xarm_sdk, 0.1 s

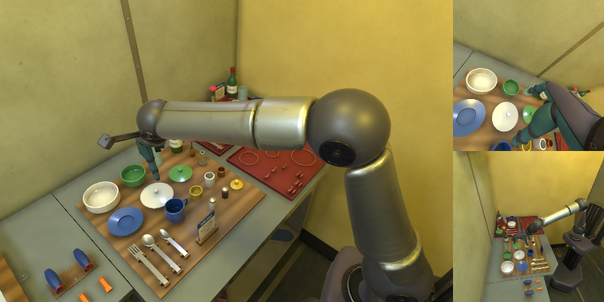R 659 -71 171, 0 0 -100, 78 -63 0, 96, tips 15 -9 124, 24 103 125, 6 102 125, -10 40 66, -21 39 59. Base. Camera 256 357 707, 29 -69 -67, -92 -40 1
arm.set_servo_cartesian([659.3, -70.9, 170.8, 179.8, 0.0, 51.0])
arm.set_gripper_position(850)
arm.move_thumb(15.1, -8.8, 124.1)
arm.move_index(24.0, 102.7, 125.3)
arm.move_middle(6.1, 102.5, 125.3)
arm.move_ring(-10.3, 40.0, 66.3)
arm.move_little(-21.1, 38.7, 59.2)
base.move(0.0, 0.0, 0.0)

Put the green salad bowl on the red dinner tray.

arm.set_servo_cartesian([694.5, -82.3, 147.3, 179.9, 0.2, 45.5])
arm.set_gripper_position(847)
arm.move_thumb(15.1, -8.2, 124.3)
arm.move_index(24.0, 102.8, 125.6)
arm.move_middle(6.1, 102.3, 125.3)
arm.move_ring(-10.0, 40.2, 66.8)
arm.move_little(-20.7, 38.7, 59.2)
